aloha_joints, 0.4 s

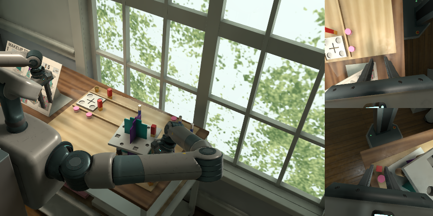R joints 103 61 -123 116 -70 72 75, 426 -316 68, -34 20 -92, 50 87 1, 40. L joints 94 69 -96 120 94 -83 -39, 494 360 138, 0 -10 -99, -100 0 0, 40. Torso joints 648. Base. Camera -517 -853 1372, 68 36 -64, 50 -86 5
[1.648, 1.202, -1.683, 2.094, 1.640, -1.441, -0.687, 0.31, 1.789, 1.064, -2.138, 2.022, -1.218, 1.252, 1.316, 0.31, 0.648, 0.000, 0.000, 0.000]

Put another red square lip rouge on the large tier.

[1.648, 1.202, -1.683, 2.094, 1.640, -1.441, -0.687, 0.31, 1.792, 1.066, -2.138, 2.022, -1.216, 1.256, 1.315, 0.09, 0.648, 0.000, 0.000, 0.000]
